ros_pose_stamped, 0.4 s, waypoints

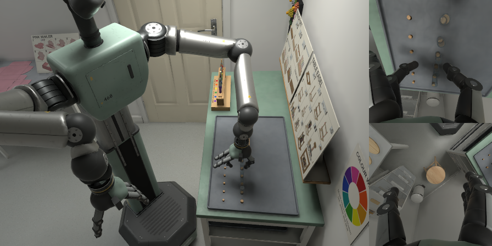R 488 -274 424, 0 0 -100, 0 100 0, 126, tips 0 -75 145, 23 74 147, 0 74 147, -23 74 147. L 490 258 92, -5 -4 -100, 79 61 -6, 48, tips 0 33 145, 23 -101 131, 0 -32 146, -23 -103 129. Base. Camera 932 -333 1114, -57 43 -70, 69 71 -12
right_pose: {position: {x: 0.4883, y: -0.2741, z: 0.4236}, orientation: {x: 0.000, y: -1.000, z: 0.000, w: 0.001}}
right_gripper: {position: 0.1261}
right_thumb: {thumb_x: 0.0000, thumb_y: -0.0753, thumb_z: 0.1451}
right_index: {index_x: 0.0230, index_y: 0.0736, index_z: 0.1467}
right_middle: {middle_x: 0.0000, middle_y: 0.0736, middle_z: 0.1467}
right_ring: {ring_x: -0.0230, ring_y: 0.0736, ring_z: 0.1467}
left_pose: {position: {x: 0.4903, y: 0.2585, z: 0.0918}, orientation: {x: -0.440, y: -0.897, z: 0.026, w: 0.013}}
left_gripper: {position: 0.0476}
left_thumb: {thumb_x: 0.0000, thumb_y: 0.0335, thumb_z: 0.1447}
left_index: {index_x: 0.0230, index_y: -0.1010, index_z: 0.1307}
left_middle: {middle_x: 0.0000, middle_y: -0.0318, middle_z: 0.1463}
left_ring: {ring_x: -0.0230, ring_y: -0.1030, ring_z: 0.1286}
base: {forward: 0.0000, left: 0.0000, turn_left: 0.000}

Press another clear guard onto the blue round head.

right_pose: {position: {x: 0.4886, y: -0.2752, z: 0.4232}, orientation: {x: 0.000, y: -1.000, z: 0.000, w: 0.001}}
left_pose: {position: {x: 0.5589, y: 0.1985, z: 0.0786}, orientation: {x: -0.440, y: -0.897, z: 0.028, w: 0.012}}
left_thumb: {thumb_x: 0.0000, thumb_y: 0.0334, thumb_z: 0.1445}
left_index: {index_x: 0.0230, index_y: -0.1027, index_z: 0.1291}
left_middle: {middle_x: 0.0000, middle_y: -0.0326, middle_z: 0.1469}
left_ring: {ring_x: -0.0230, ring_y: -0.1040, ring_z: 0.1285}
base: {forward: 0.0001, left: -0.0001, turn_left: 0.000}
